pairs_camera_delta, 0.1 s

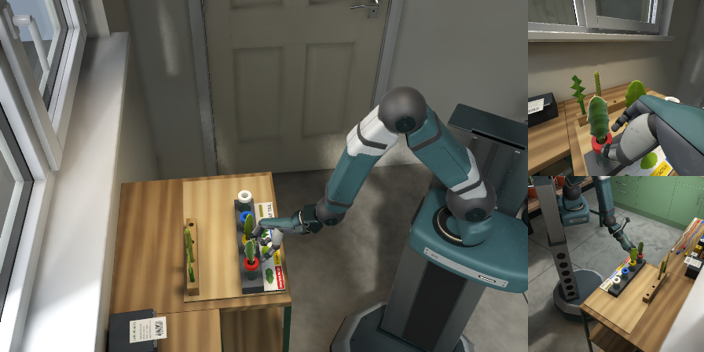R -17 207 1509, -47 86 21, -71 -51 49, 15, tips 16 26 124, 15 68 125, 6 43 74. Base. Camera 1358, 0 -69 -72

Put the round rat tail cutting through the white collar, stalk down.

position x=+8 y=-8 z=+6 rotation rx=+0.0 ry=+0.8 rz=+0.8 thumb thumb_x=+0 thumb_y=-1 thumb_z=+0 index index_x=+0 index_y=+0 index_z=+0 middle middle_x=+0 middle_y=+0 middle_z=+0 | base forward=+0 left=+0 turn_left=+0.0
